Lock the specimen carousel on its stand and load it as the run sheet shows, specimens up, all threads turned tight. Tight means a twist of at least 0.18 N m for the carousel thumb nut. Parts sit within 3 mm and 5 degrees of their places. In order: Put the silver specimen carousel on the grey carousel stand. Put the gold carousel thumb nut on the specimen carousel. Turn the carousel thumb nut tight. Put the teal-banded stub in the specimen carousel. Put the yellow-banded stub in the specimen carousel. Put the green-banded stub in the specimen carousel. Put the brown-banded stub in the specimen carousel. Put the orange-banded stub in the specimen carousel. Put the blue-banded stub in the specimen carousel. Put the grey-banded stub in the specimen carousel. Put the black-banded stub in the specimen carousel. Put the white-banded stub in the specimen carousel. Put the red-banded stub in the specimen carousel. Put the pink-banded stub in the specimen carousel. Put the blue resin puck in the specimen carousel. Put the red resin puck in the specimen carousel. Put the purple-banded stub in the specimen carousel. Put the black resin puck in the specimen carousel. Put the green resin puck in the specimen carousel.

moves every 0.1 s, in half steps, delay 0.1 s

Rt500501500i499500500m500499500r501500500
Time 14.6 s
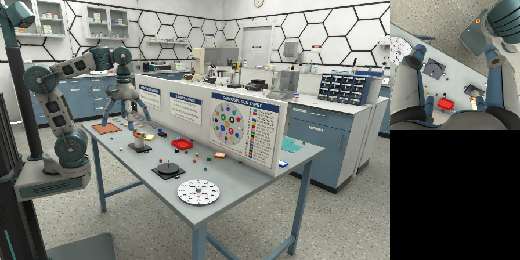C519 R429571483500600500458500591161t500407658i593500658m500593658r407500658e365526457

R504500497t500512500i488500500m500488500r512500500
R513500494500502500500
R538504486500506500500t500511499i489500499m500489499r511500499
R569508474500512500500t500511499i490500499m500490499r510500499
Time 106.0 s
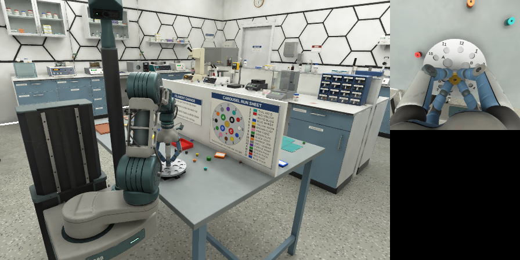C519 R471622495500600500512500401022t500480657i520500657m500520657r479500657e462528429

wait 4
R498494500
hold
hold
Rt500505498i492501497m500491496r508501497
Rt500502499i497500499m500497499r503500499
Rt500499500i501500500m500501500r499500500
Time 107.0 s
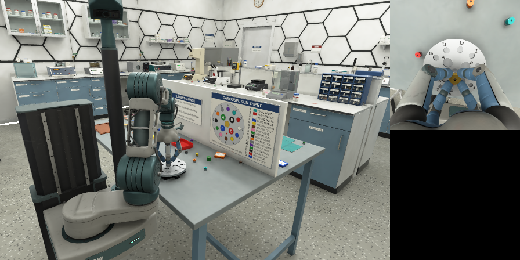C519 R471621495500600500512500401022t500480657i520500657m500521657r479500657e462528429

R500496500t500497500i503500500m500503500r497500500
Rt500497500m500503500r497500500
hold
Rt500498500i502500500
Rt500498500i502500500m500501500r499500500
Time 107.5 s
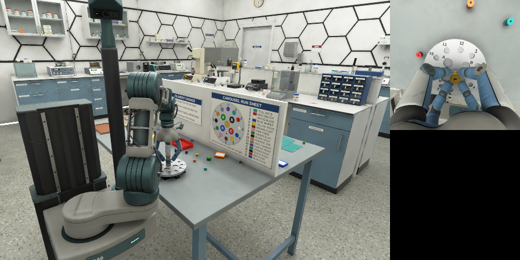C519 R471621496500600500512500401028t500477657i523500657m500524657r476500657e462528429

Ri502500500m500501500r499500500
Rm500501500r499500500
Rr499500500
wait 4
R500502500
hold
hold
hold
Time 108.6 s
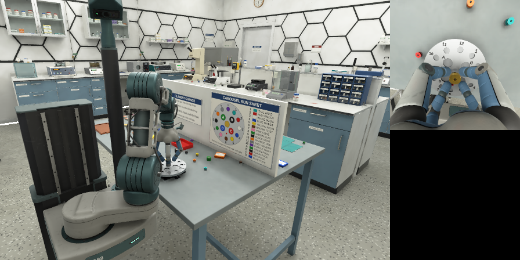C519 R471621496500600500512500401032t500475657i525500657m500526658r474500657e462528429

R500500498500454500500
R500500498500408502500
R500500500500388502500
R500500500500388500500
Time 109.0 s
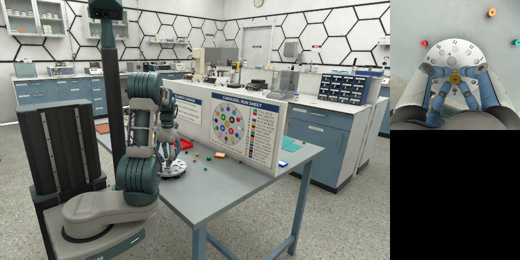C519 R471621495500600500543500410032t500475657i525500657m500526658r474500657e463528429

R500500500500388498500
R500500500500388500500
R500500500500386500500
R500500500500386500500
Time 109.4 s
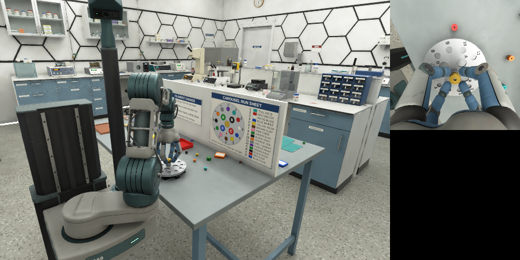C519 R471621496500600500598500480032t500475657i525500657m500526658r474500657e463529429

R500500498500388500500
R500500500500388500500
R500500500500386500500
R500500500500386500500
